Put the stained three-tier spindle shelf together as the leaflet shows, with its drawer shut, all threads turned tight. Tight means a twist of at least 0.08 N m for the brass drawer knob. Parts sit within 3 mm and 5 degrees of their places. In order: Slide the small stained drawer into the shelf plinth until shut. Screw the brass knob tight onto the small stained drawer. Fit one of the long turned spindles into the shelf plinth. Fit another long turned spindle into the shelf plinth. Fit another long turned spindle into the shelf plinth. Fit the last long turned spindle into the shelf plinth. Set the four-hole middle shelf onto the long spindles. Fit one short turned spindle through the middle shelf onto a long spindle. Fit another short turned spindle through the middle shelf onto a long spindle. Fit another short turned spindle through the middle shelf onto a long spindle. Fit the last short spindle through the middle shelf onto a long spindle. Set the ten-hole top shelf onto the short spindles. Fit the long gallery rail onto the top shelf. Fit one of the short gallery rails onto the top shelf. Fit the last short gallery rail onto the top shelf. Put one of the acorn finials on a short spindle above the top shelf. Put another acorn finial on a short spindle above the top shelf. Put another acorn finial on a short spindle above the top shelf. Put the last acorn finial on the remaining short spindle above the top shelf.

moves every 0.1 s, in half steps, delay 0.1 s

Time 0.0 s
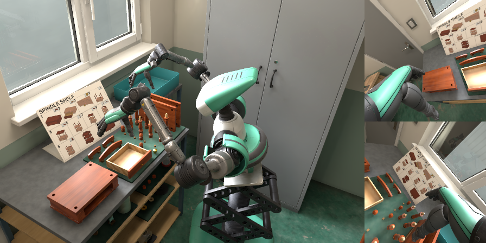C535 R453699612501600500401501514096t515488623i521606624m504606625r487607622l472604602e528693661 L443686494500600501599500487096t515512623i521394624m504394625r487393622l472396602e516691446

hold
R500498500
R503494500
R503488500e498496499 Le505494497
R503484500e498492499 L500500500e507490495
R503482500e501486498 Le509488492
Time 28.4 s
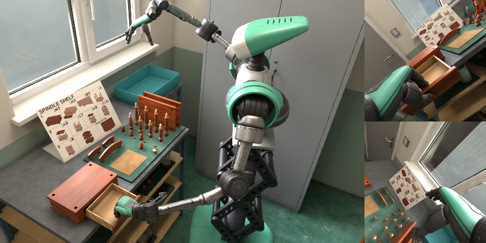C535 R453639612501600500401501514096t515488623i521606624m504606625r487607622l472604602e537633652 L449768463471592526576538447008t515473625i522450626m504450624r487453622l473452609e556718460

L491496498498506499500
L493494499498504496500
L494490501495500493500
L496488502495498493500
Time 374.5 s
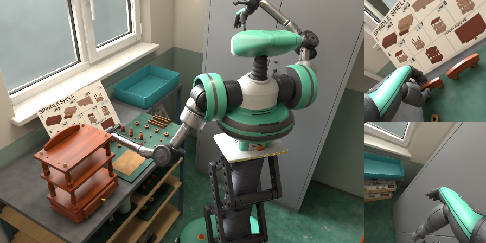C535 R584639674500600499472501596096t515488623i521606624m504606625r487607622l472604602e655633614 L393768560487599507587515452006t516460620i522439624m504439622r490460566l478461559e492719499

L498426499502494501500
L497412497502490507500
L496410499503486512500
L496412499503480518500
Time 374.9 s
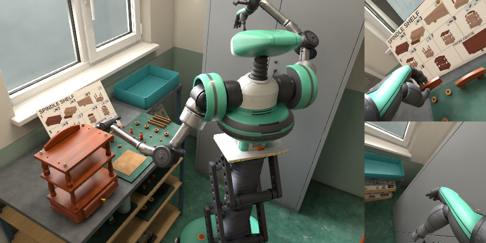C535 R584639673500600499472501596096t515488623i521606624m504606625r487607622l472604602e655633614 L392753560483598508588519457006t517459620i522438624m504439622r490460566l478461559e491718498

L496412499504474524500
L494412498506470525500
L494414498506470525500
L493414499504470527500e505510529
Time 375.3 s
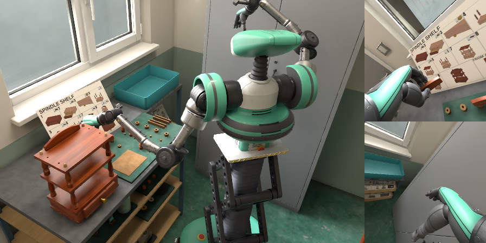C535 R584639674500600499472501596096t515488623i521606624m504606625r487607622l472604602e655633614 L390732559464593506590537478006t517459620i522438624m504439622r490460566l478461559e495722502

L494416501503470525500
L494414498503470525500
L492416494506470525500
L490422484507470521500
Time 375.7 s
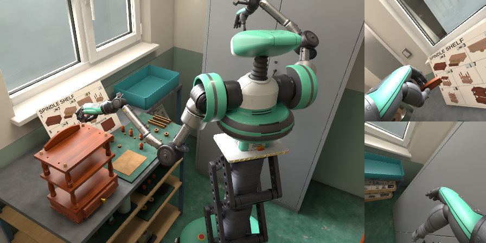C535 R584639673500600499472501596096t515488623i521606624m504606625r487607622l472604602e655633614 L389717558449586500586551495006t517459620i522438624m504439622r490460566l478461559e495723507

L487426474506468518500
L483428463507466513500e475490528
L482432455507466511500
L481438441509466508500
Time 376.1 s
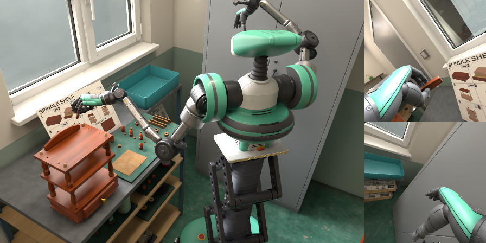C535 R584639674500600499472501596096t515488623i521606624m504606625r487607622l472604602e655633614 L385701552440580492578560518006t517459620i522438624m504439622r490460566l478461559e493722515

L478442431510464503500
L477446420513464500500
L475448413514464498500
L473448409514464496500e453462511
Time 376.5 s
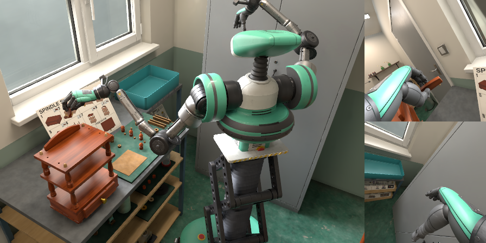C535 R584639674500600499472501596096t515488623i521606624m504606625r487607622l472604602e655633614 L380688535443580483568558544006t517459620i522438624m504439622r490460566l478461559e484717521

L474450407514464496500e448456507
L478454406512464494500e452454505
L483460407513466493500e458454502
L492462404512470492500e461456494
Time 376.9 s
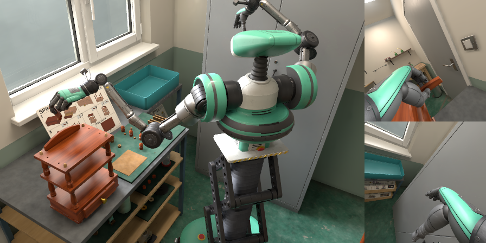C535 R584639673500600499472501596096t515488623i521606624m504606625r487607622l472604602e655633614 L375679516451585478557550565006t517459620i522438624m504439622r490460566l478461559e474707522

L501470403510474488500
L509480402510480485500
L518486401509484482500
L527494399509486479500
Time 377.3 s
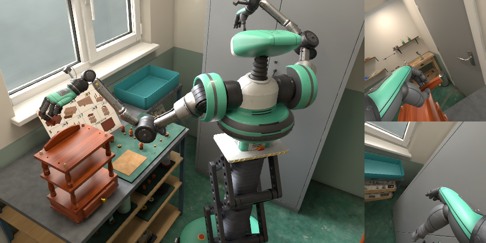C535 R584639674500600499472501596096t515488623i521606624m504606625r487607622l472604602e655633614 L377675495464591478551539577006t517459620i522438624m504439622r490460566l478461559e468700520

L533500398508490478500
L536510404506494477500e491486472
L536518414505496478500e496494473
L531528430504496483500e502502481
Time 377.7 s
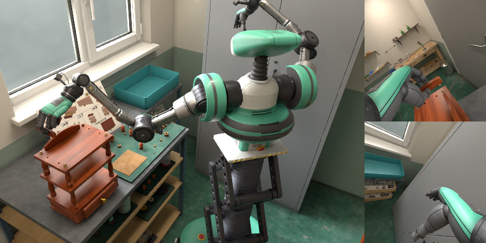C535 R584639673500600499472501596096t515488623i521606624m504606625r487607622l472604602e655633614 L383676478479596481552528581006t517459620i522438624m504439622r490460566l478461559e466697517

L524538448504498485500
L516548464503498490500
L509552479501498493500
L505544491
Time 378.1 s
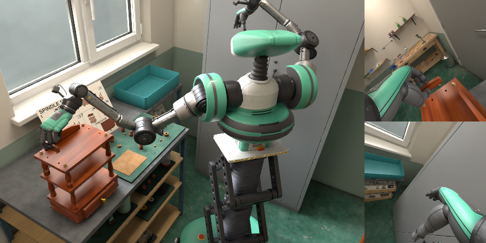C535 R584639673500600499472501596096t515488623i521606624m504606625r487607622l472604602e655633614 L388685468488598484553520583006t517459620i522438624m504439622r490460566l478461559e467699514

L503530497
L500514500
hold
hold
